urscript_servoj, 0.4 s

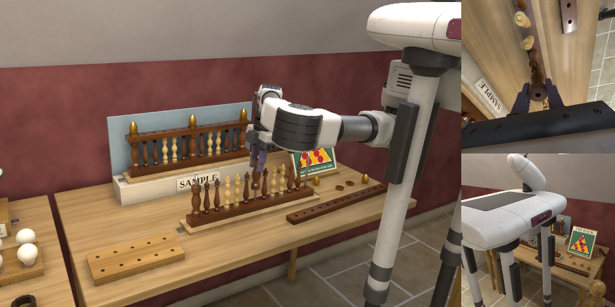R joints -96 97 88 128 90 91 58, 564 228 163, 1 14 -99, -100 1 -1, 30. Torso joints 632. Base. Camera -353 861 635, 80 -47 -36, -50 -87 3
servoj([-1.6750, 1.6987, 1.5384, 2.2358, 1.5725, 1.5816, 1.0153])
rq_move(186)
set_torso([0.632])
set_base([0.000, 0.000, 0.0000])

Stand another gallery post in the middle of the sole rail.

servoj([-1.6673, 1.6497, 1.6439, 2.2422, 1.6711, 1.5272, 0.9991])
rq_move(254)
set_base([0.000, 0.000, -0.0001])
